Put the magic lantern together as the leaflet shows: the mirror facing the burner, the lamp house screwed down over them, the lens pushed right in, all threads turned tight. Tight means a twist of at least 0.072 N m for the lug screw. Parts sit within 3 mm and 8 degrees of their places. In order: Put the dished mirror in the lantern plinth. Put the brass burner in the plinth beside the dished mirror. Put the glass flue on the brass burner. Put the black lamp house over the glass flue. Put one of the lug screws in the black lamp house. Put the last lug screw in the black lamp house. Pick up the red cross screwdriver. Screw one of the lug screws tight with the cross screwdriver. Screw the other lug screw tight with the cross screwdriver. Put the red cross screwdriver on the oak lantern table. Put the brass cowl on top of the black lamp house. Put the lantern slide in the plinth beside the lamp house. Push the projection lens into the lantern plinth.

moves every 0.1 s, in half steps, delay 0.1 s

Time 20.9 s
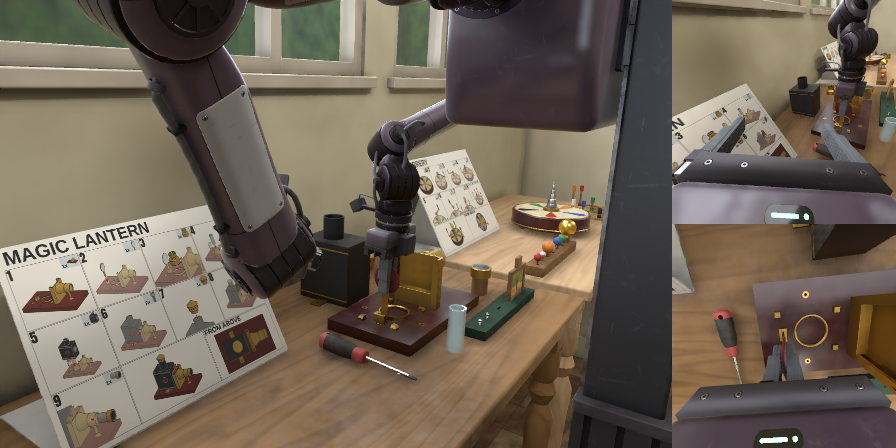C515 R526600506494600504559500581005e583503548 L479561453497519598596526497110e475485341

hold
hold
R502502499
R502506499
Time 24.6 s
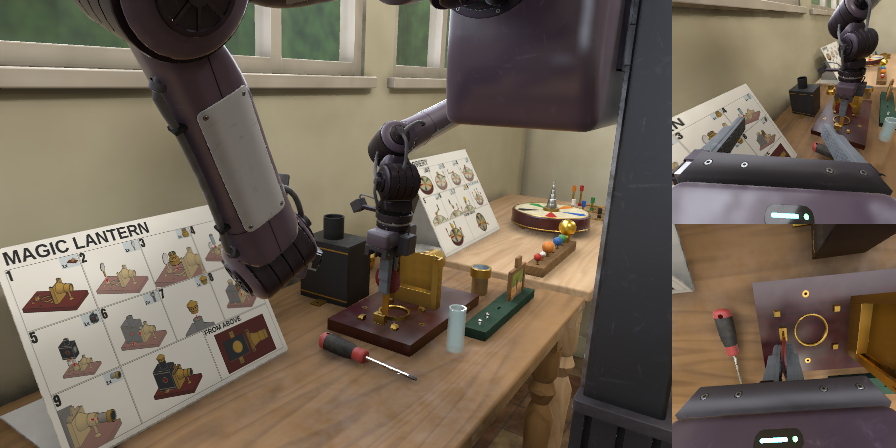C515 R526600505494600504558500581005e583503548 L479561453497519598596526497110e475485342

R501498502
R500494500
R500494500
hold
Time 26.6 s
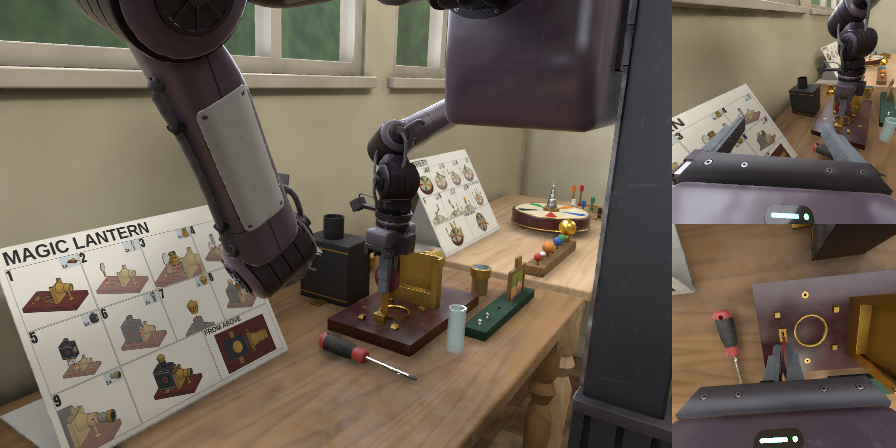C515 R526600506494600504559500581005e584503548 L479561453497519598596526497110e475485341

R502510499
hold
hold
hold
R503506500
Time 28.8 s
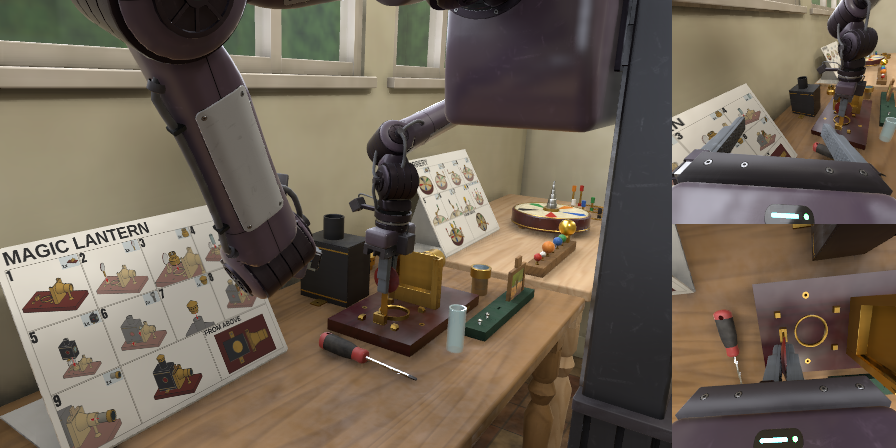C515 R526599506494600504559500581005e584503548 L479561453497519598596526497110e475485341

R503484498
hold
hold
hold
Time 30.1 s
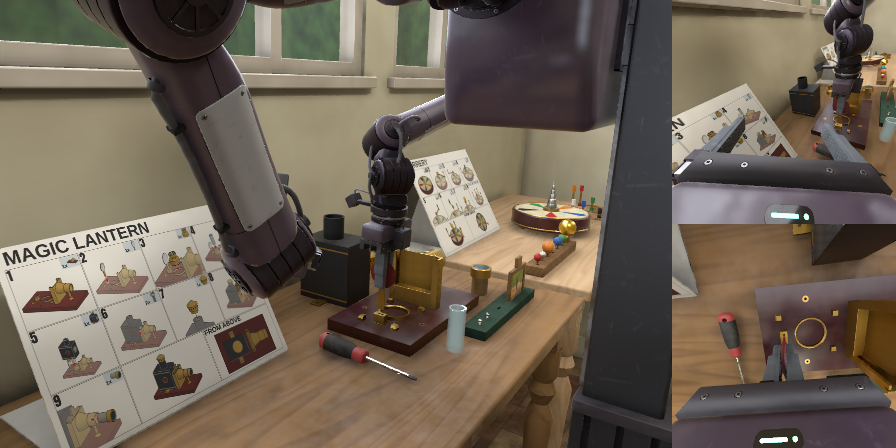C515 R524598507495600503559500581005e582503548 L479561453497519598596526497110e475485341

hold
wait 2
R504498502
hold
hold
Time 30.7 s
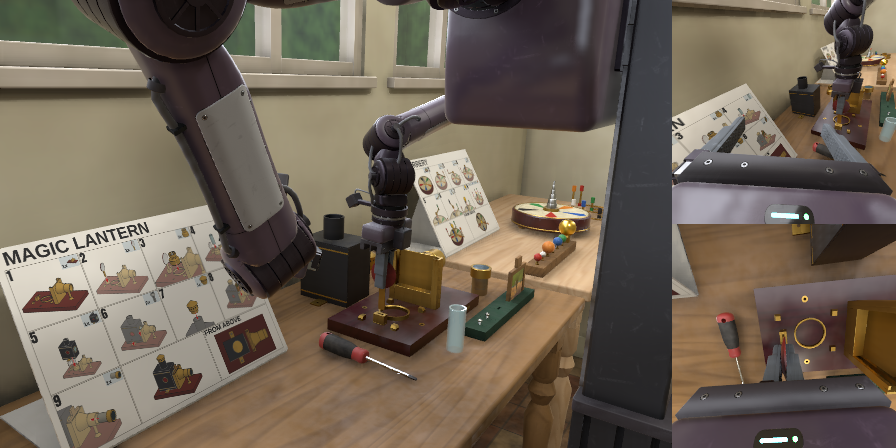C515 R525598507495600503559500581005e583503548 L479561453497519598596526497110e475485341

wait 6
R502504499
R499508498
R499512498501498502500
R502512499
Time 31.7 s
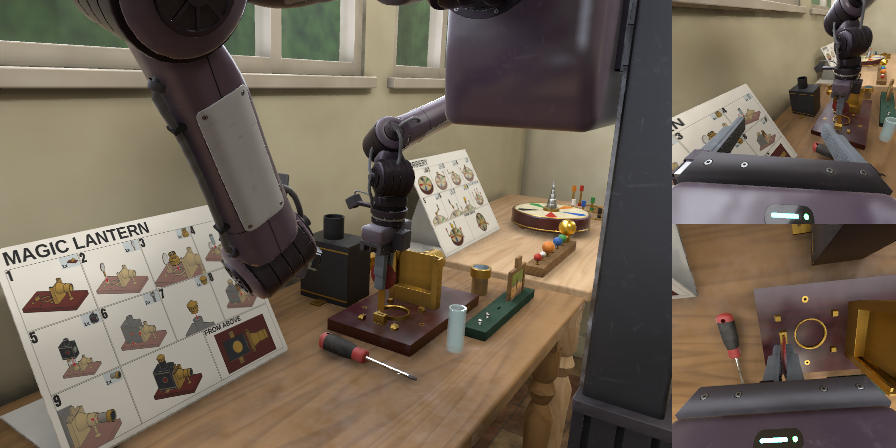C515 R524599507495600503559500581005e582503548 L479561453497519598596526497110e475485341

R503510498
R502510499
hold
hold
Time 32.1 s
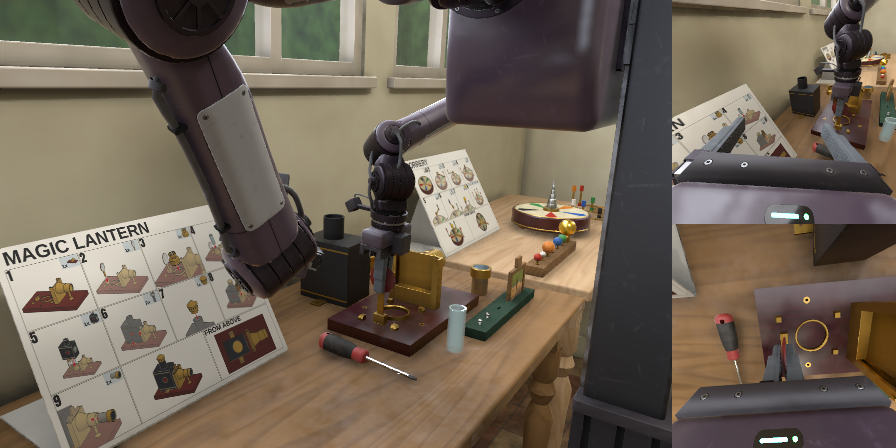C515 R524601507494600504558500582005e582504548 L480561453497519598596527497110e475485342

hold
R503506500e497496502
R503502500
R503498500
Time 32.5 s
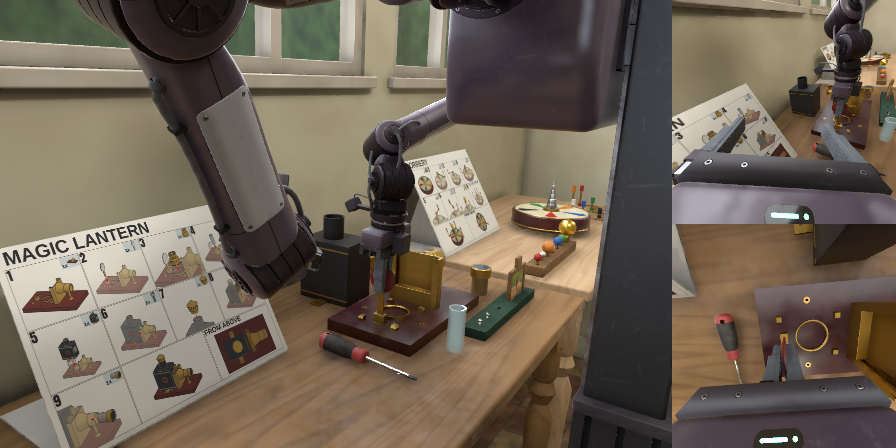C515 R524600507495600504558500582005e582503548 L479561453497519598596526497110e475485342

R504494499
hold
hold
R502502499
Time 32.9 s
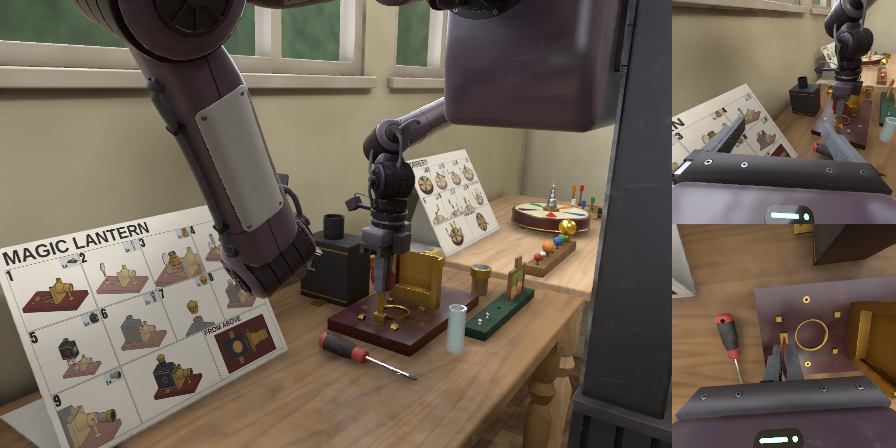C515 R524600507495600504558500582005e582503548 L479561453497519598596526497110e475485341

R502506499
R503508500
R503508500
hold
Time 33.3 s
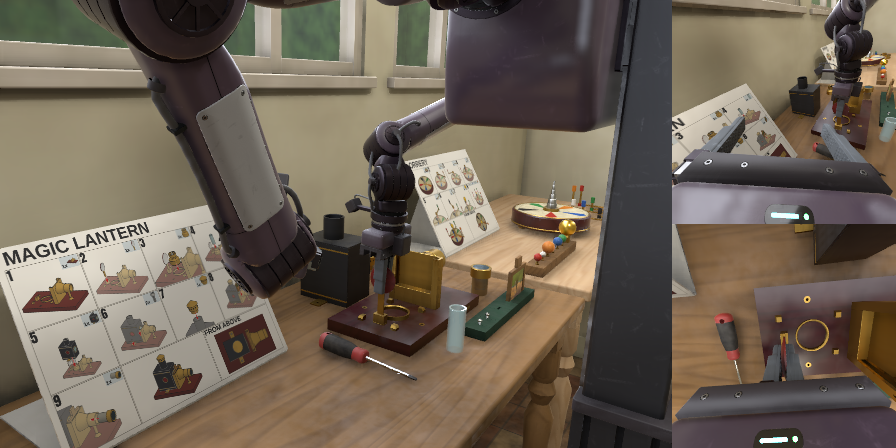C515 R524601507495600504558500582005e582503548 L479561453497519598596526497110e475485341

hold
hold
R503504500
R503508500
R502510499
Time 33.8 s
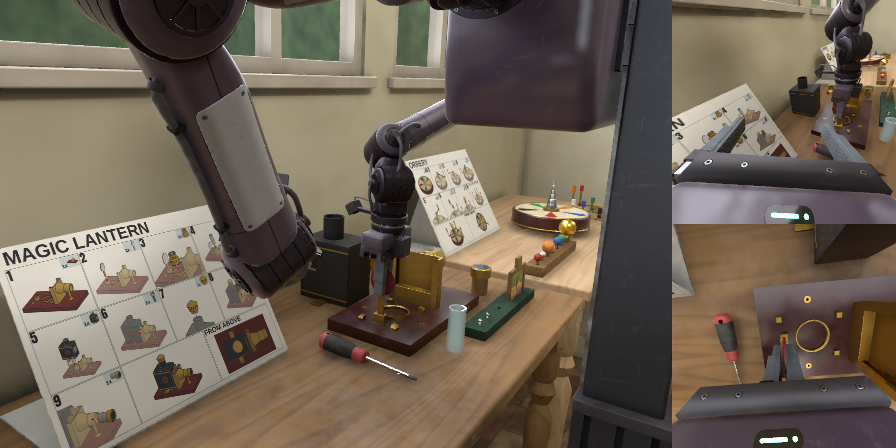C515 R524603507495600504558500581005e582504548 L479561453497519598596526497110e475485341

R502510499
R503510500
R503510500
hold
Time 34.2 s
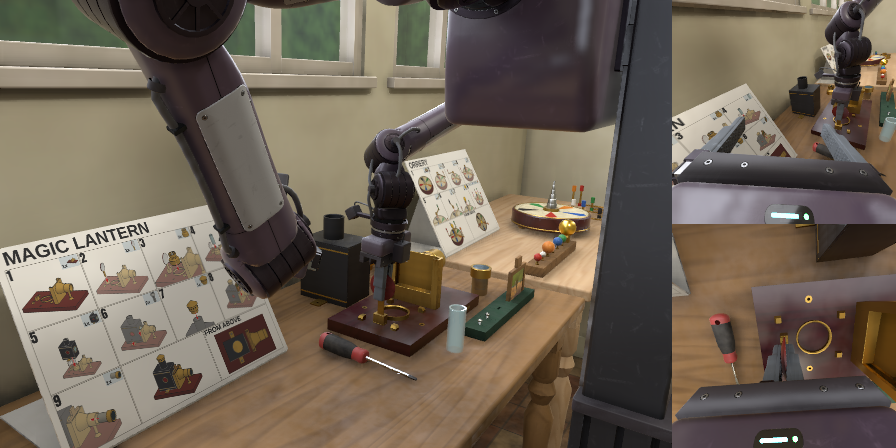C515 R524605507495600504558500582005e582505547 L479561453497519598596526497110e475485341

hold
hold
R503504500500500500510
R503504500500500500509
hold
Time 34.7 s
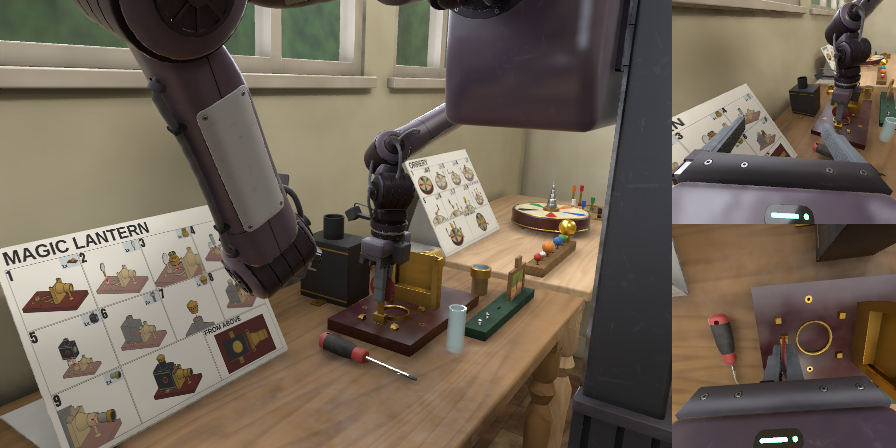C515 R524605507495600504558500582005e581505547 L479561453497519598596526497110e475485341

hold
hold
hold
R502488499
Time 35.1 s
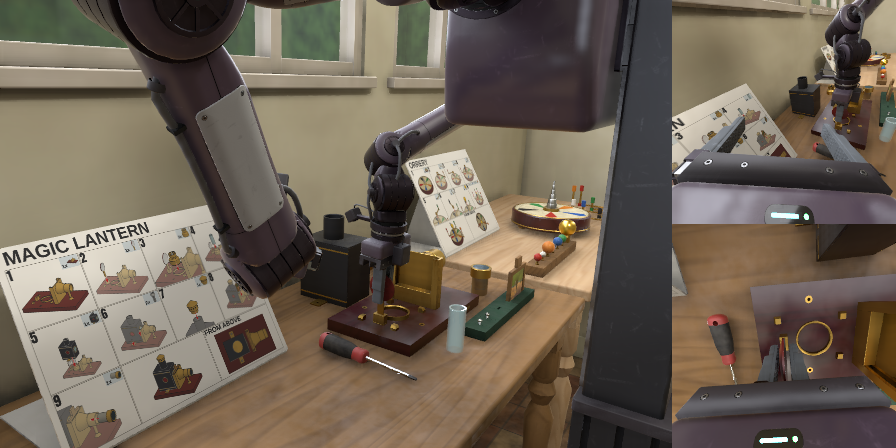C515 R524606507495600504558500582014e581505547 L479561453497519598596526497110e475485341

R503470498
R504452499
R506438498
R508430504500502500514
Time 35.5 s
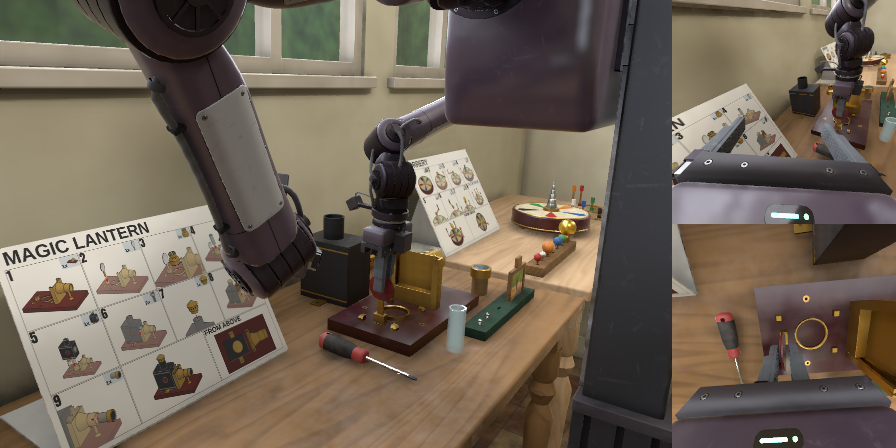C515 R525596506494600504558500582014e582502549 L479561453497519598596526497110e475485341

R511426519501504502500
R519440548502510503540e532452524
R531472588506518505540e561450523
R537494614511522505539
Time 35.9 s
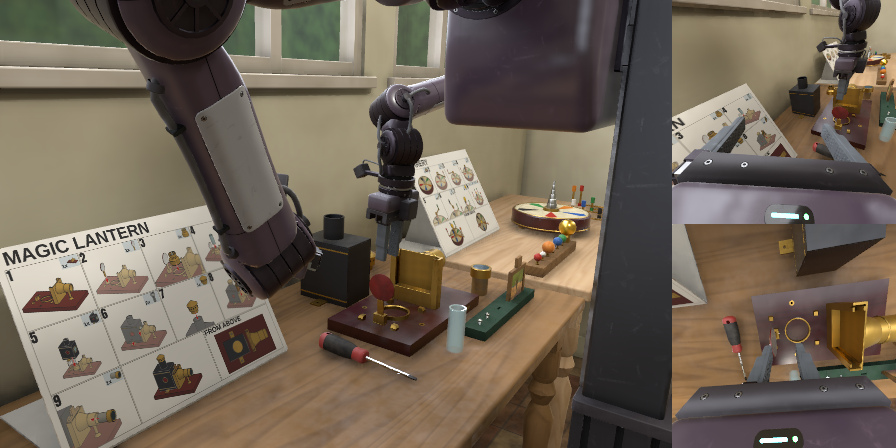C515 R527584514493600506563500578040e587495552 L479561453497519598596526497110e475485341

R540498621511524505500
R538498623511524505500
R539500620511524505500
R538504618511524505500
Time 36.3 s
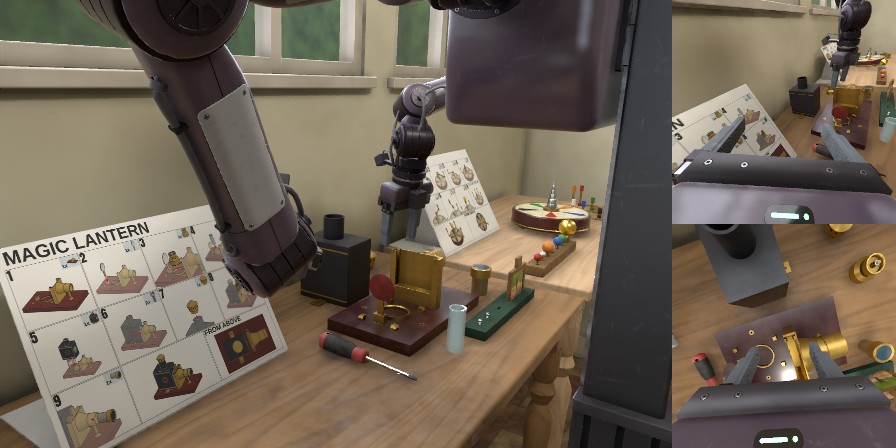C515 R536584544491598517577496563072e608485554 L480561453497519598596526497110e475485341

R537506616509522506500
R537510616510522507500
R538514618511524509500
R538522615511522509500
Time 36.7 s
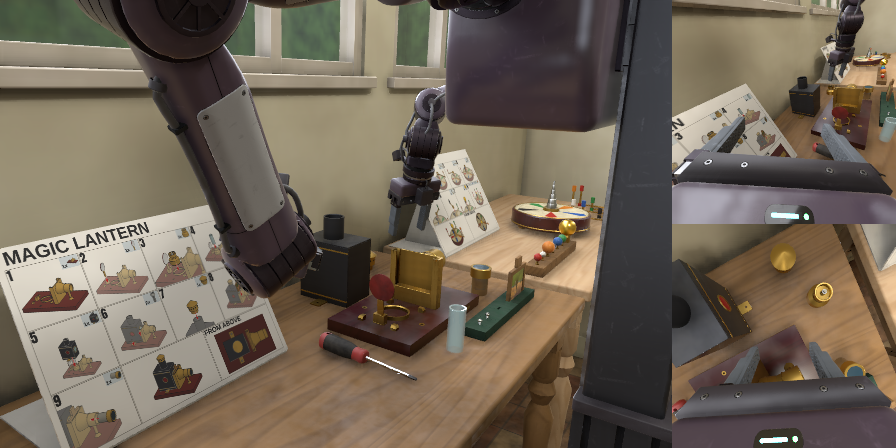C515 R544587571490596525588496548072e617482553 L479561453497519598596526497110e475485341

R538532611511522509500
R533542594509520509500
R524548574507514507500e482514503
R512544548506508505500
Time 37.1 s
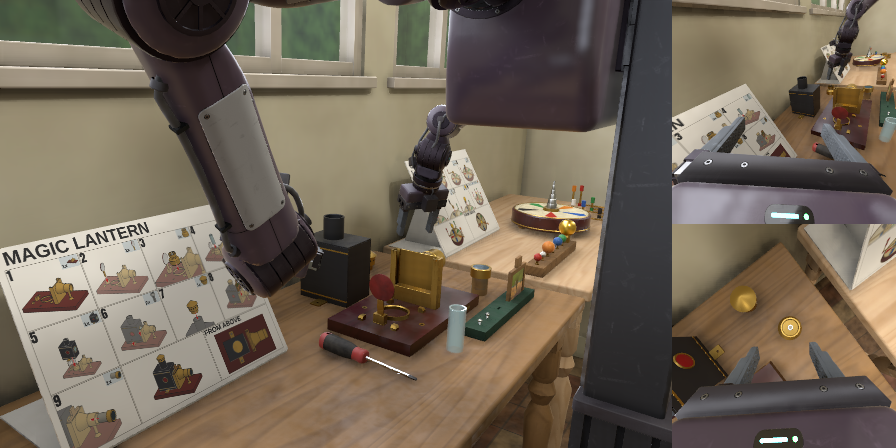C515 R551594591489594533593499536072e618483552 L480561453497520598596526497110e475485341

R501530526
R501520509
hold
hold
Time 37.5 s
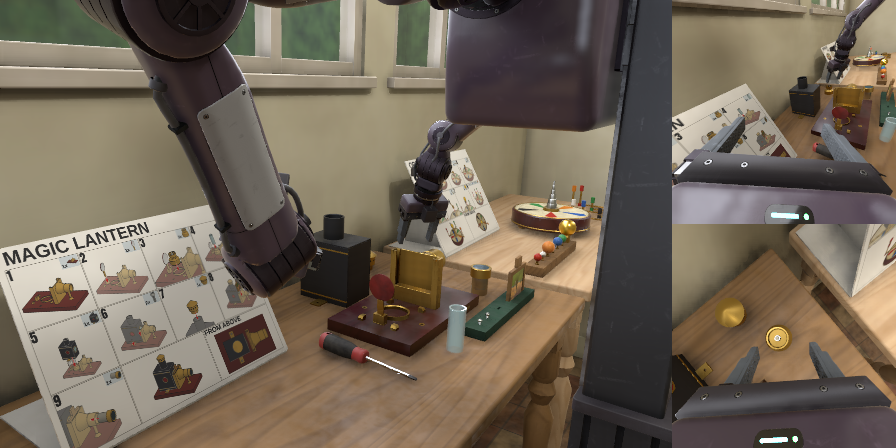C515 R551601597488593535594500534072e614486553 L479561453497520598596526497110e475485341

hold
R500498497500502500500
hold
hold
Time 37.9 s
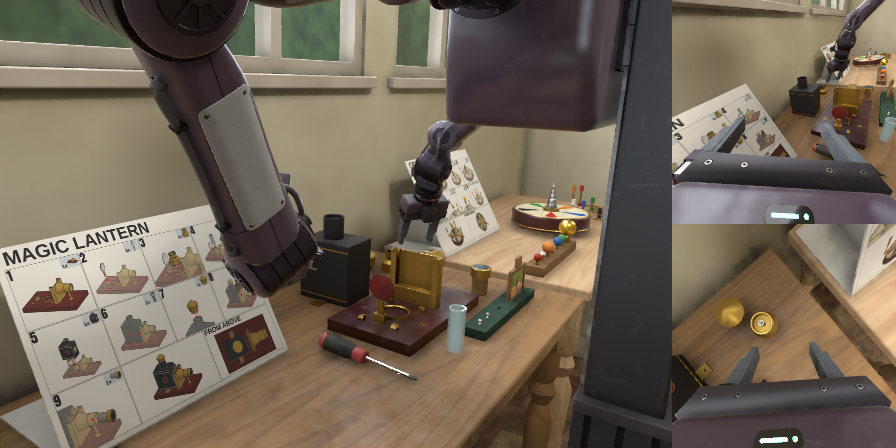C515 R551601597488593535594500533072e614486553 L480561453497519598596526497110e475485341

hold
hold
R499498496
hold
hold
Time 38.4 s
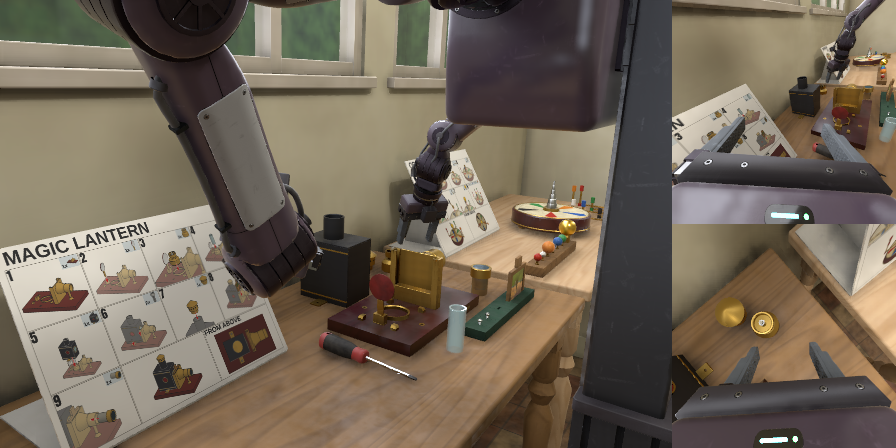C515 R551601596488593535594500533072e614486553 L480561453497519598596526497110e475485341

hold
R495498503500484500500
R489496508499466498500
R482494513498454497500
R476492515499446498500
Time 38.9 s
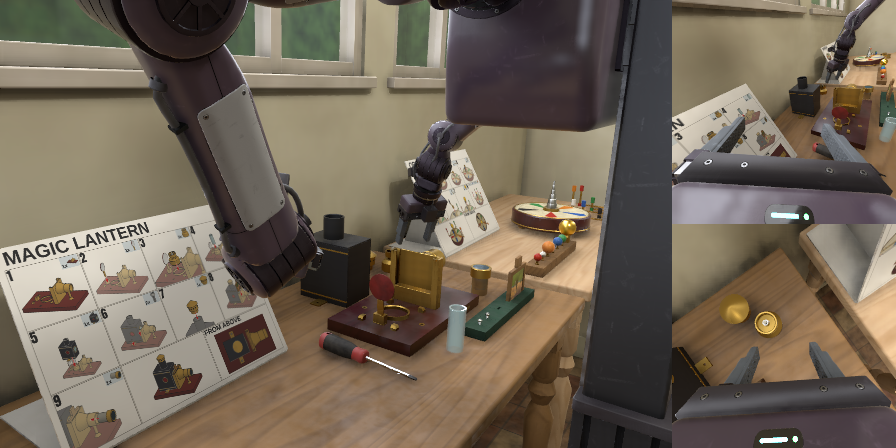C515 R550600597485593532590499544072e614486553 L480561453497519598596526497110e475485341

R474492516500442500500 L500500497
R477492516501442502500
R479494512501450504500
R481498508501460504500
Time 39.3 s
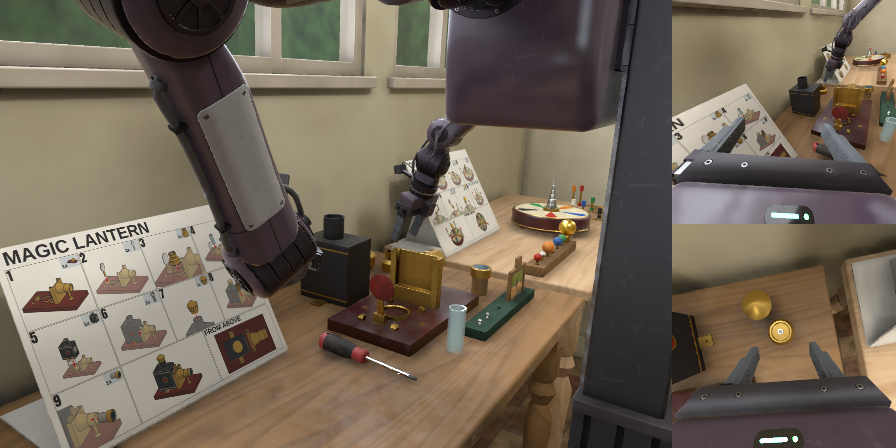C515 R544599601473594523563499578072e612486554 L479561453497520598596526497110e475485341

R486504508501474504500
R491508504501486502500
R494506499501494502500
hold
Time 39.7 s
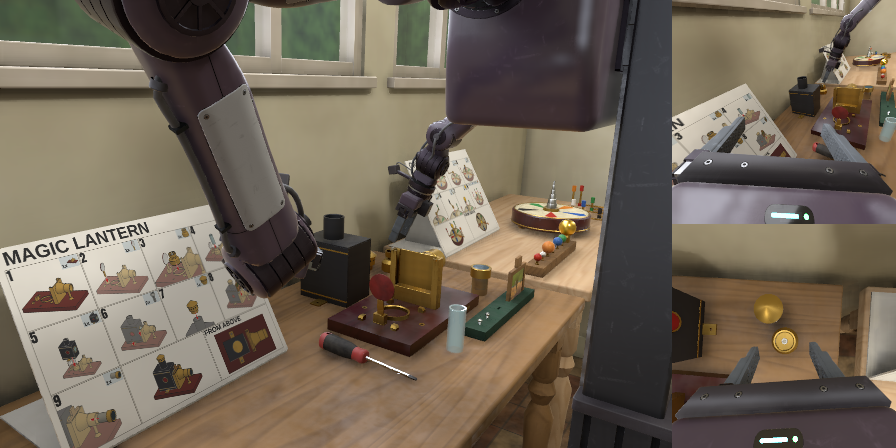C515 R541600603467593517544500590072e609487554 L479561453497520598596526497110e475485341

R502496499500500500500
hold
hold
R498512501
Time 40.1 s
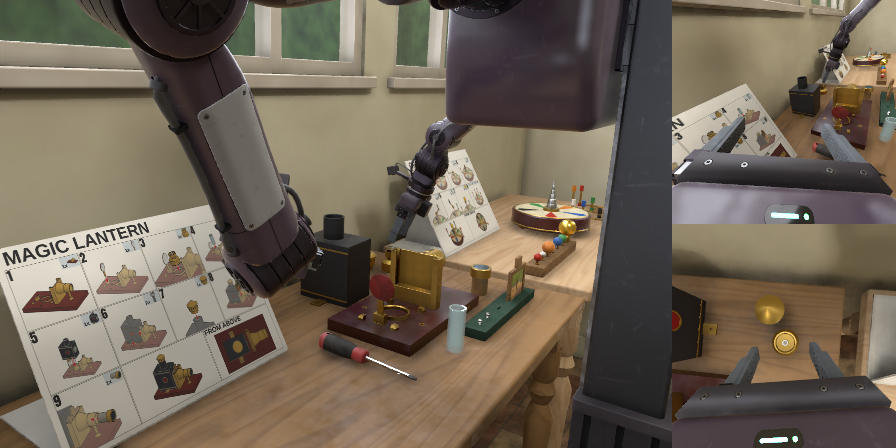C515 R541600603466593516543500590072e608487554 L480561453497519598596526497110e475485341

R493524505 L500498497
R489534505
R487540507
R489536505
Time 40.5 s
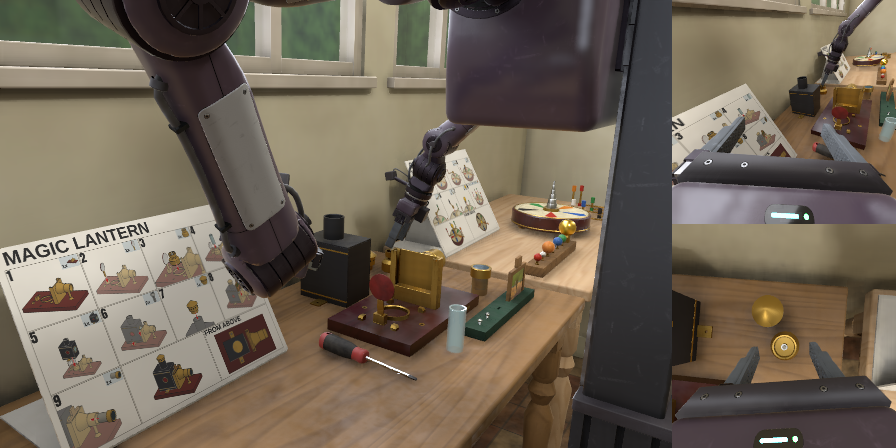C515 R539606605466593516543500590072e604491554 L479561453497520598596526497110e475485341

R491528504
R494520502
R497510500
hold
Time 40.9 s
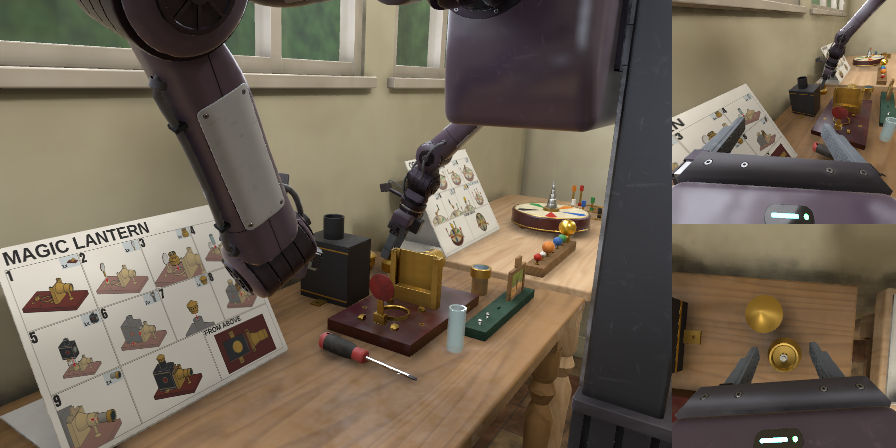C515 R536613606466593516543500590072e597497552 L479561453497520598596526497110e475485341

R500500497
R500498497500500500460
R500498497500500500460
R502498499500500500460
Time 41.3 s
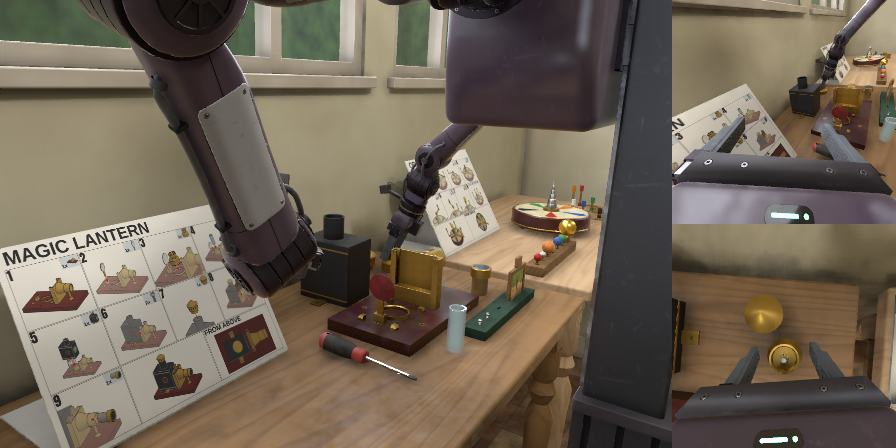C515 R536613606466593516543500590072e596497552 L479561453497520598596526497110e475485341

hold
R502498499500500500460
R500498497500500500460
R500498497501500502490
